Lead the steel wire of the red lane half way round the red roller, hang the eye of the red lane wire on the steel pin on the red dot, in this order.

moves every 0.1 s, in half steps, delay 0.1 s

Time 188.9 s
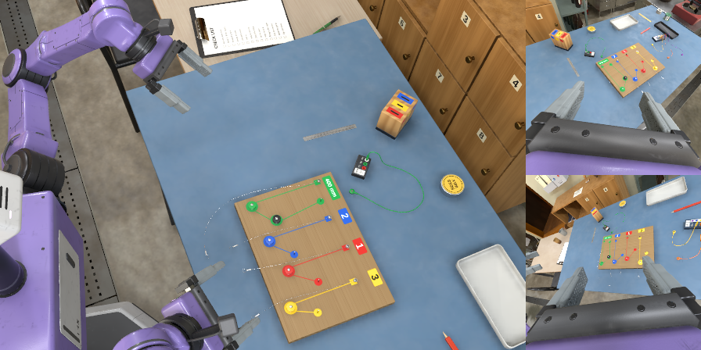C561 R495727322551560562554534423094e438729217 L473745437573561470461502408094e371767466

hold
B500500494
B500500480
R501500498 B500500461
L503500497 B500500445
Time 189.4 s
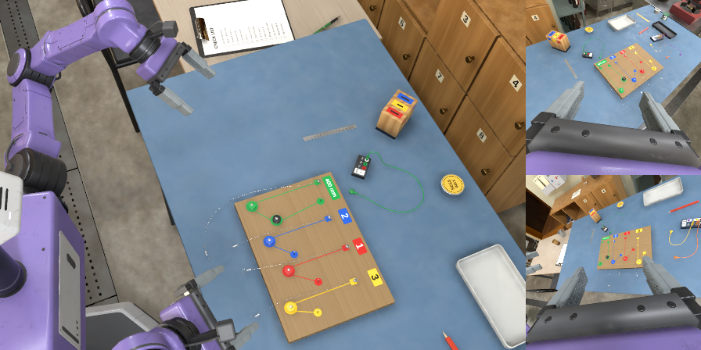C561 R494727319553560560551534421094e436729216 L476745434572561468458502409094e373767466

R500500494 B500500437
B500500436
L501498498 B500500444
B500500458
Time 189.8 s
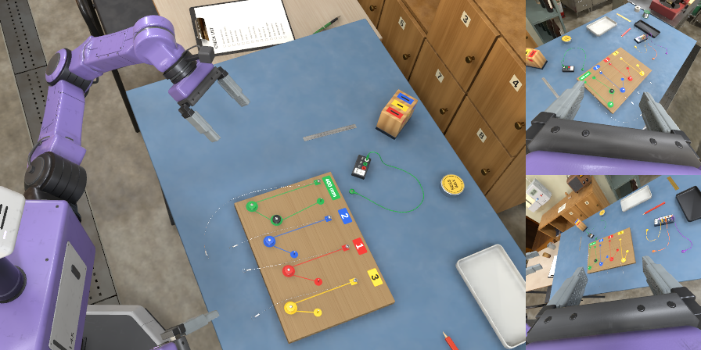C561 R490727297563560549536534413094e411729208 L494745413565561455441502419094e401767465

L498500501 B500500478
R501500504 L499500504
L497500505
hold
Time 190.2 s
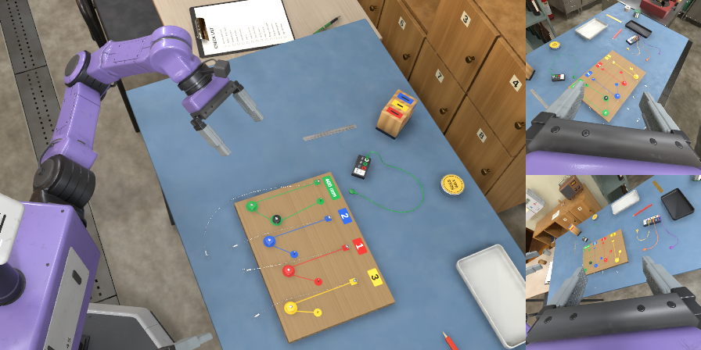C561 R488727293565560547532534412094e406729207 L497745409563561452438502422094e406767464

hold
L501500498
hold
hold
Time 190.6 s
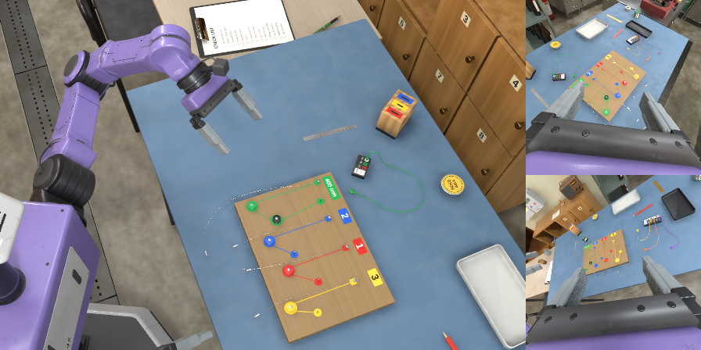C561 R488727293565560547532534412094e406729207 L496745409563561452438502421094e406767464

hold
L501510482513502497500
L502522461527506493500
L502538436549514488500
L504552422564524484500
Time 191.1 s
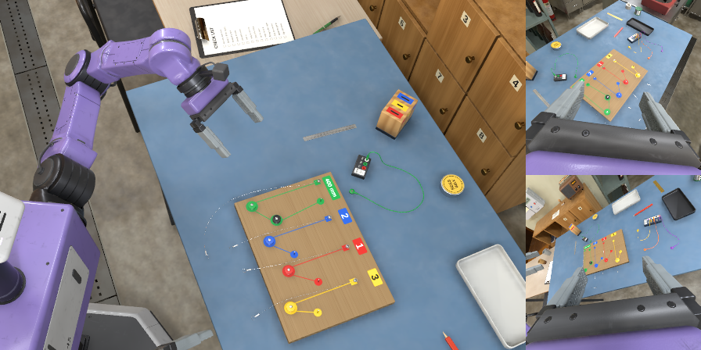C561 R488727293565560547532534412094e406729207 L497747406563564456437510423094e408765464

L504562416573532482500
L503568418575538481494
L502570422575544481500
L501572426575548483486
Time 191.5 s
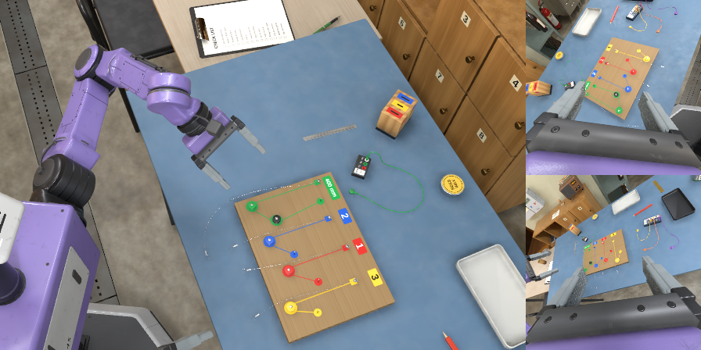C561 R488727293565560547532534412094e406729207 L498757392564572474428545447088e418759463

L502574430572552486500
L503578435571552488482
L501580440569554491500
L500582444569556491482
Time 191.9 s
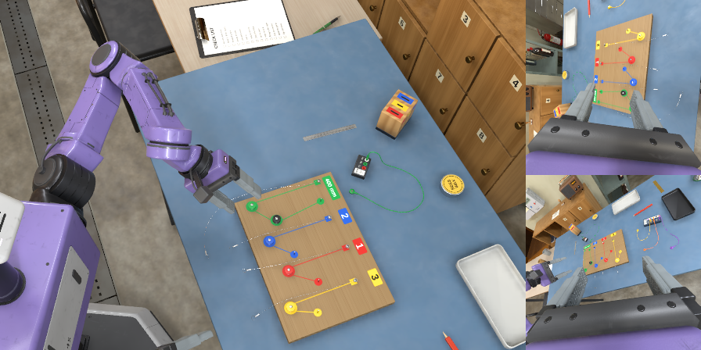C561 R488727293565560547532534412094e406729207 L498770381564576487423564494056e429753459

L501582451567560495500
L500586454567560495487
L501586459567562497500e562484463
L500588463566562499497e562490461
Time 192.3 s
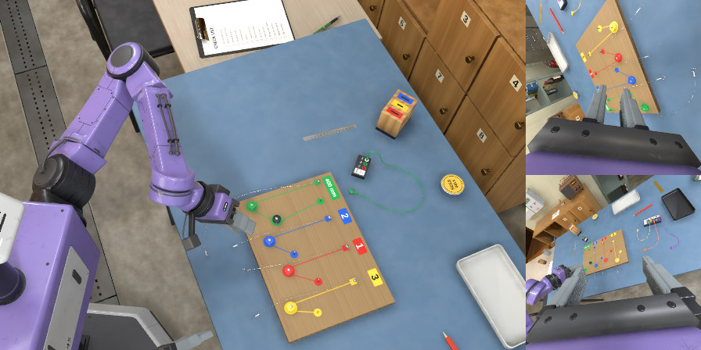C561 R488727293565560547532534412094e406729207 L499783373563577494430560539025e437750455

L500588467566562501500
L501588473565562503500
L500588477563564504500
L498586483562562506500
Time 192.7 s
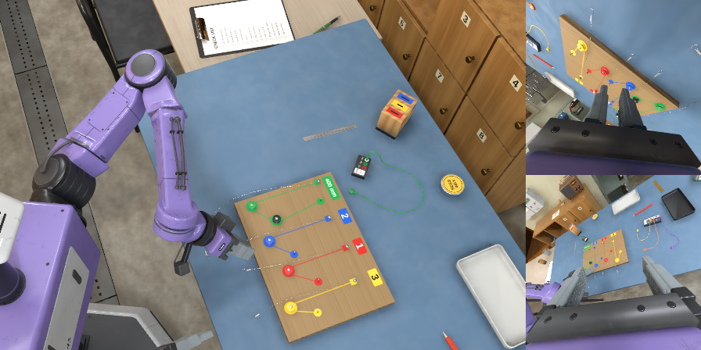C561 R488727293565560547532534412094e406729207 L499799367562578503456532584022e450747446

L499574489552554506500
L500558494542542505500
L499534498524526504500
hold
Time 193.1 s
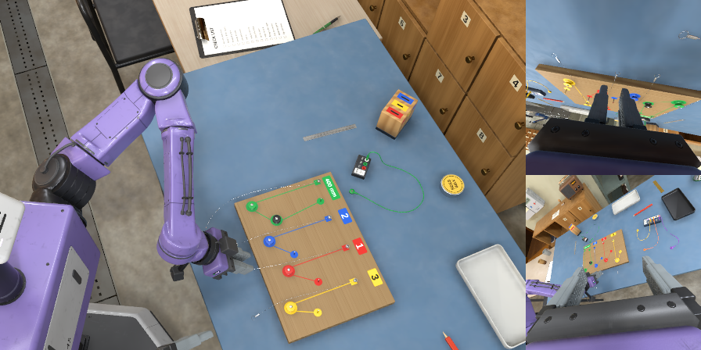C561 R488727293565560547532534412094e406729207 L499812365561579508483503599022e455745440

L498504499
L500500500500500500500
L500500500
hold
L504506501
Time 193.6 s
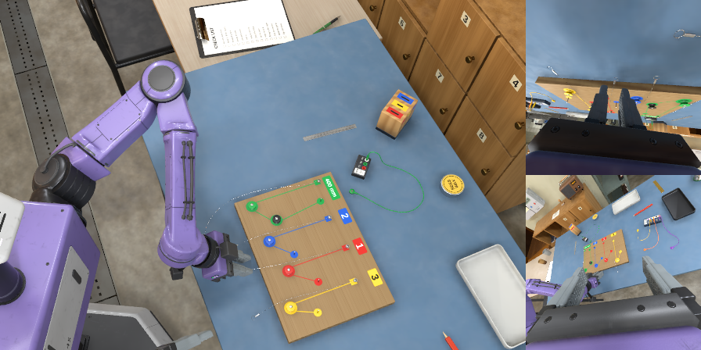C561 R488727293565560547532534412094e406729207 L499813365561579508486500599022e456745440

L510514503500498500500
L516522502
L518526503502498501500
L516522502
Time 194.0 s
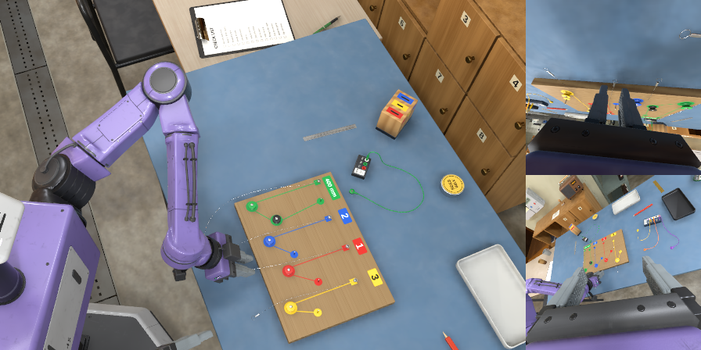C561 R488727293565560547532534412094e406729207 L501815365561579509486500599022e456746440

L512516501
hold
hold
hold
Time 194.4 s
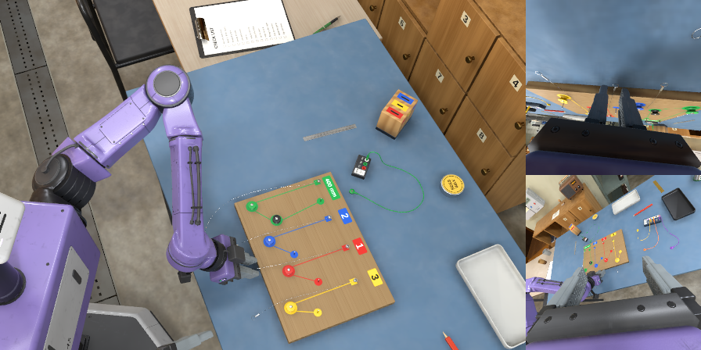C561 R488727293565560547532534412094e406729207 L503818365561579509485499599022e458747439

L500500500500500500478
hold
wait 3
L500492500
L500486500
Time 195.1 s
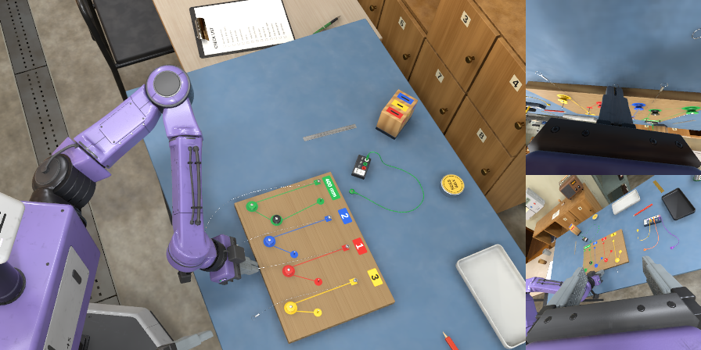C561 R488727293565560547532534412094e406729207 L503818365561579509485499599002e458747439

L500486500
hold
L500496500
hold
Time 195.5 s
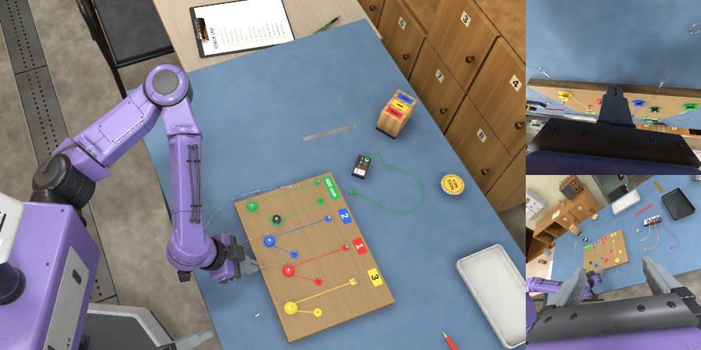C561 R488727293565560547532534412094e406729207 L503816365561579509485499599002e457746439

hold
hold
L502500494498490499500
L504500486498480499500e526502472
L508500479498466501500e541498447
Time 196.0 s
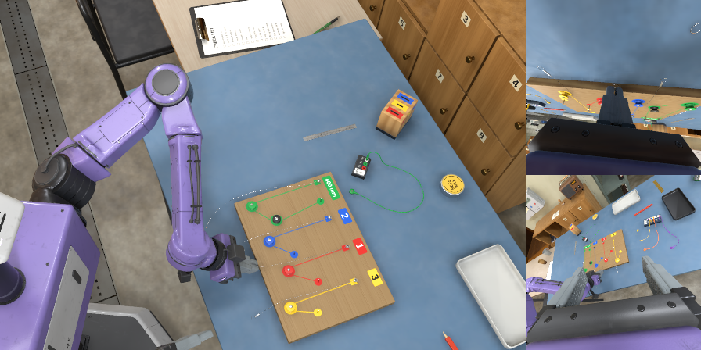C561 R488727293565560547532534412094e406729207 L503816365561579511483500599002e457746439

L510500472499454502500e551492425
L513500466499444502500
L514500462499436504500
L518498461497432503500
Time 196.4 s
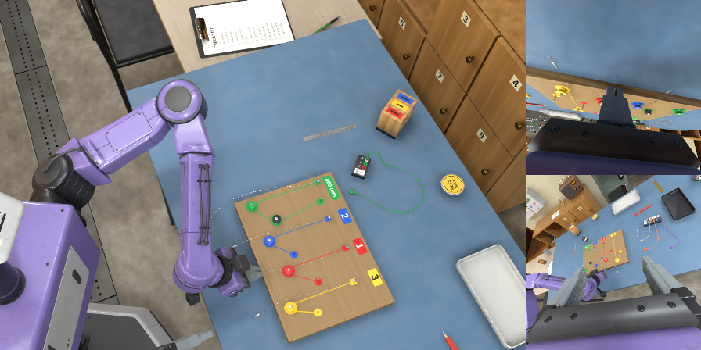C561 R488727293565560547532534412094e406729207 L505816360553580528453500588002e467744423

L520498462497432503500
L524500465495432503500
L525498469495432505500
L528496472490432506500
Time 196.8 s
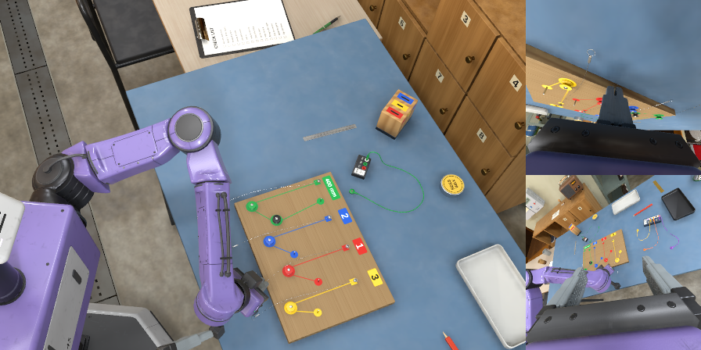C561 R488727293565560547532534412094e406729207 L509816354536582545422500562002e473745408

L531492475488432507500
L534488480486432507500
L535486484484432504500
L535488486484432504500e509526467
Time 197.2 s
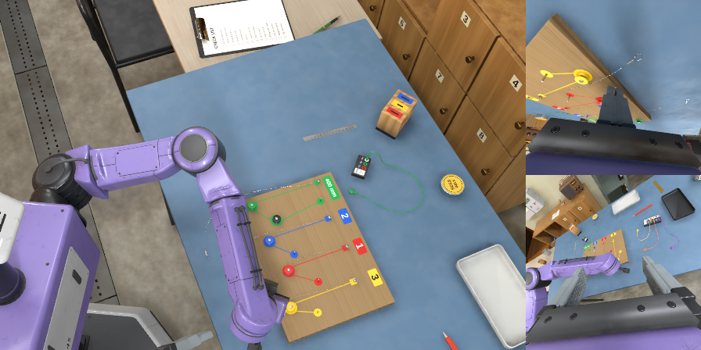C561 R488727293565560547532534412094e406729207 L513814350516586549405500532002e475747401

L536492491483430502500
L535496493481430501500
L536500497482430497500
L535502501482432497500
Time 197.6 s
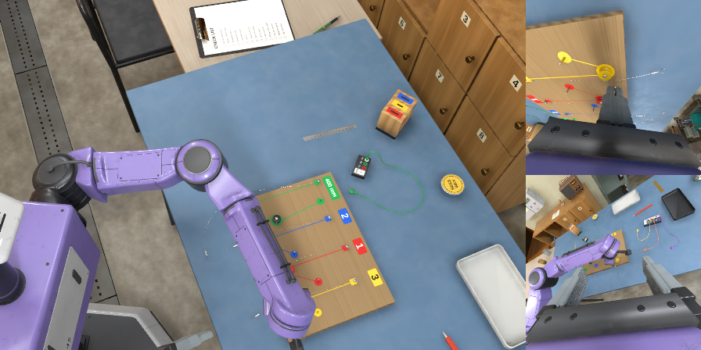C561 R488727293565560547532534412094e406728207 L520813349494591541401500486002e477753395

L536502505483432495500
L533502507485432494500
L532502511487430493500
L532504513490430491500
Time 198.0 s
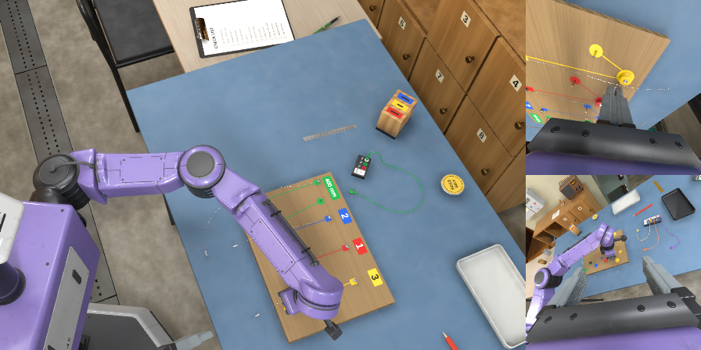C561 R488727293565560547532534412094e406728207 L525813349484594529412499452002e477756395

L531502516490430491500
L528502518492432492500
L525502521493432494500
L523502523497432495500
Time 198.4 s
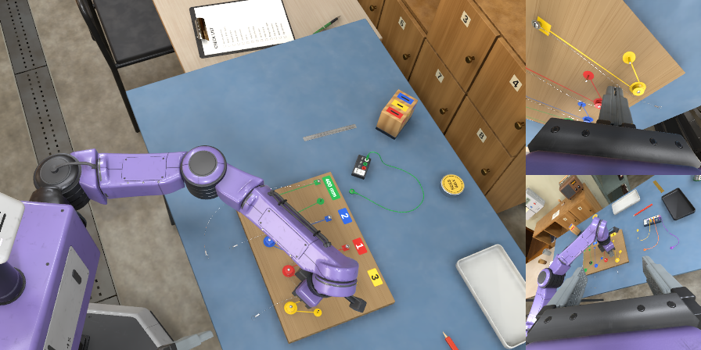C561 R488727293565560547532534412094e406729207 L530814352479596516438500421002e477760396

L521502524499432498500
L517500523499434498500
L513502522499440498500
L509500519501452498500
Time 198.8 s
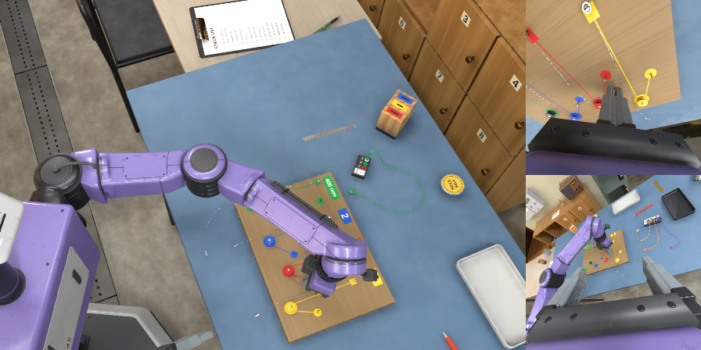C561 R488727293565560547532534412094e406729207 L534814356476597505477499403002e477763400

L507500514500464500500e500516516
L504500509500478500500
hold
hold
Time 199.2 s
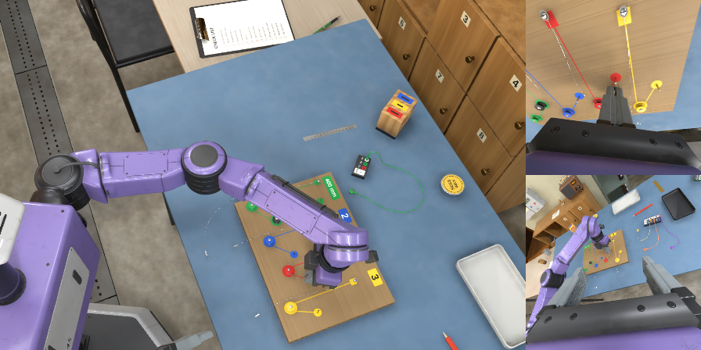C561 R488727293565560547532534412094e406729207 L535814358476597501494499400002e477765402

hold
L498502499
L496504499
L498508499
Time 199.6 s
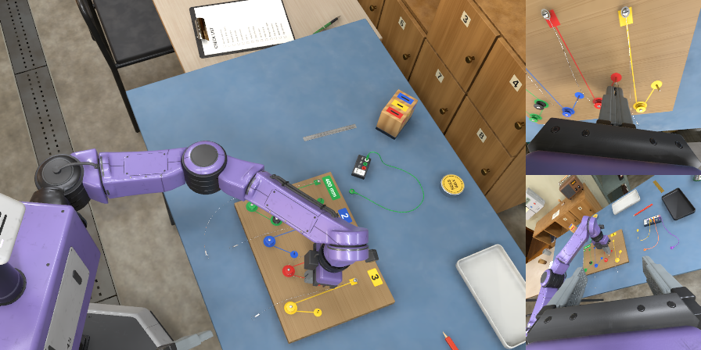C561 R488727293565560547532534412094e406729207 L534814358476597501494499400002e477765402

L498512499
L500514500
L498514499
L498510501
